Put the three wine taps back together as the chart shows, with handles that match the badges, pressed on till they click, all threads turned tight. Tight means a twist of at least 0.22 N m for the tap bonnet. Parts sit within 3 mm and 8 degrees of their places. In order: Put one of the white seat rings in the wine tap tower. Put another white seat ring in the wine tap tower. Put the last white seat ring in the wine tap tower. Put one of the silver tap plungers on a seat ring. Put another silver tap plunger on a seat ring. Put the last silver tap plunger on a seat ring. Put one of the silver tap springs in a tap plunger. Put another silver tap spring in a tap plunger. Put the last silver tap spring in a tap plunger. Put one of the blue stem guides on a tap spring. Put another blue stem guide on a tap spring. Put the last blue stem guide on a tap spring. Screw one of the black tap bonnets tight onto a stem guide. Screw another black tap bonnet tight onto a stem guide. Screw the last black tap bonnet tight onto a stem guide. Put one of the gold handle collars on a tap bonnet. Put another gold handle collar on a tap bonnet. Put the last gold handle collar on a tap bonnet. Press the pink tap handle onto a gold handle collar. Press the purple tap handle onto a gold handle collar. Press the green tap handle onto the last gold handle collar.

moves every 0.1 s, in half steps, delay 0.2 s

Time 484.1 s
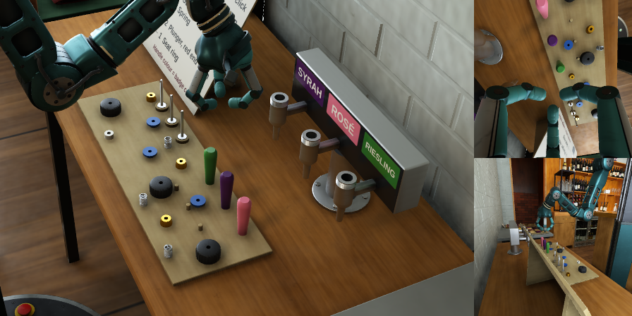C541 R497707527500600500406500535025t500479636i518510636m482510636e428681502

R404530542500484500500
R404534542501484502500
R405536544501484502500
R406542543499484503500
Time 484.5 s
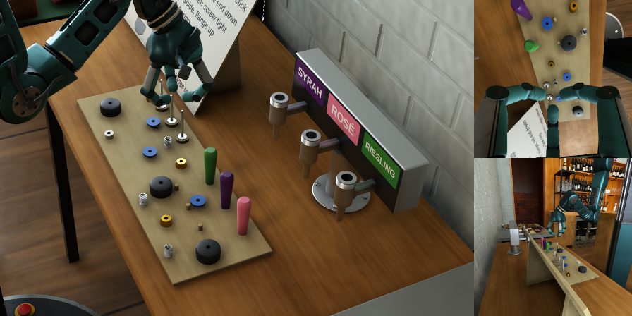C541 R476713537501600500403501524025t500479636i518510636m482510636e416683497

R408548542499484503500
R417558537501486502500
R428570532501486502500
R450574522501488502500
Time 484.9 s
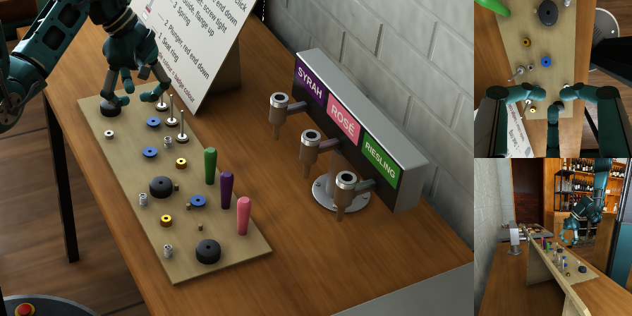C541 R456722546500600500401501513025t500479636i518510636m482510636e410683491

R476564511501490502500
R492544503
R498522501
R501508502
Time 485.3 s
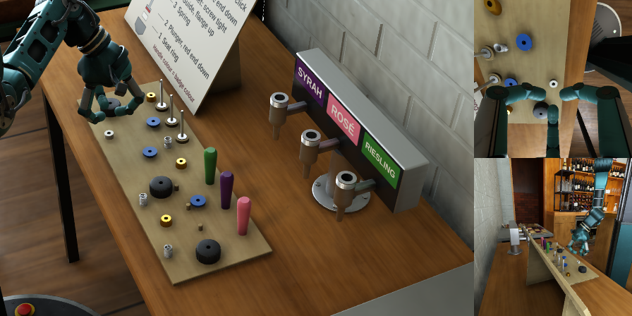C541 R447737550500600500400500505025t500479636i518510636m482510636e410683488

hold
hold
hold
R499518498
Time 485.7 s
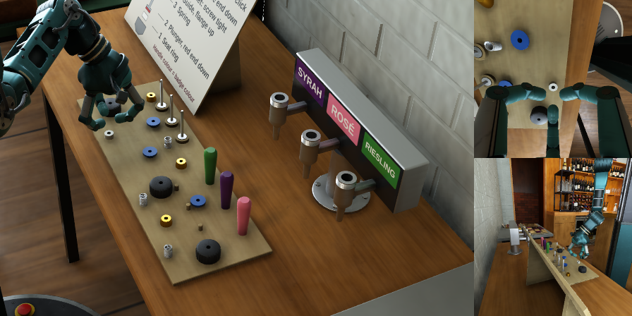C541 R447738550500600500400500505025t500479636i518510636m482510636e410683488

R499538498
R500542500
R501534502
R500524500
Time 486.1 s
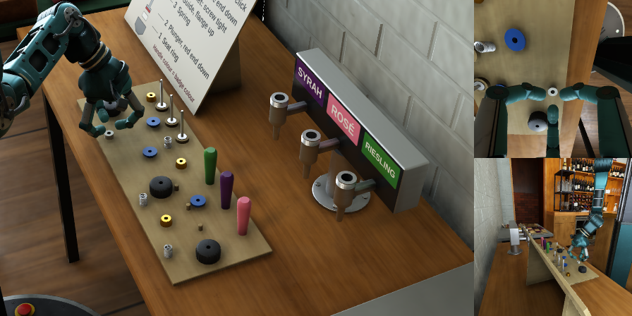C541 R447744550500600500400500505025t500479636i518510636m482510636e410683488

R500516500
R500508500
hold
hold
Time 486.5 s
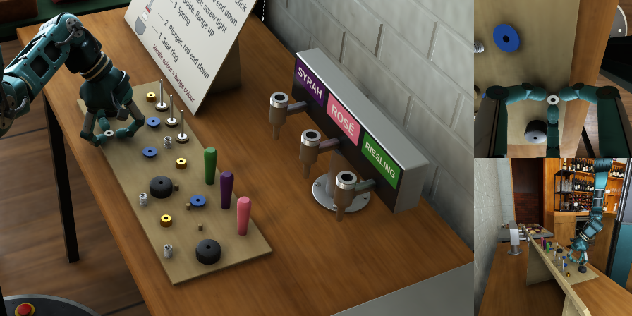C541 R447748550500600500400500505025t500479636i518510636m482510636e410683489

Rt500504500i498499500m502499500
Rt500506500i496497500m504498500
hold
Rt500499500i499500500m501500500
Rt500501499i497498498m503498498
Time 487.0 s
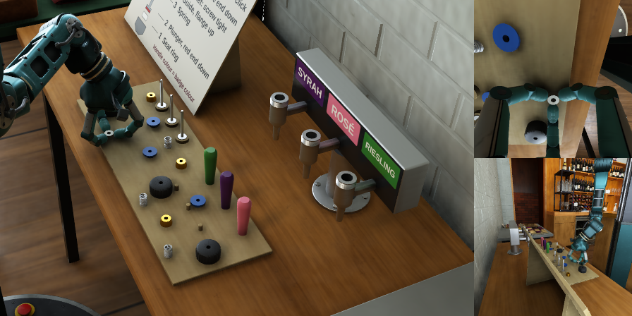C541 R447748550500600500400500505017t500484636i515508637m485509636e410683489

Rt500504497i495497496m505497496
Rt500506497i493496496m507496496
hold
hold
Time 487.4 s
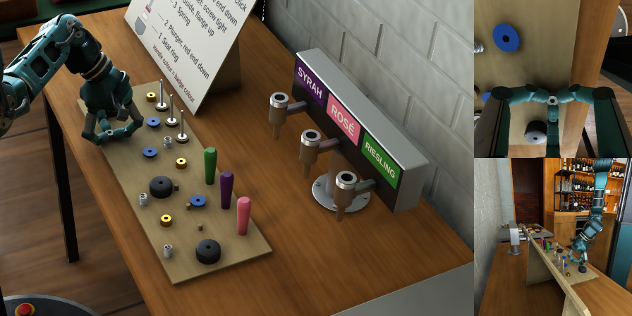C541 R447748550500600500400500505013t500485635i513507635m487508635e410683489

R503472498500502500500
R510442494500504500500
R530424481500508500500
R554420466500512500500
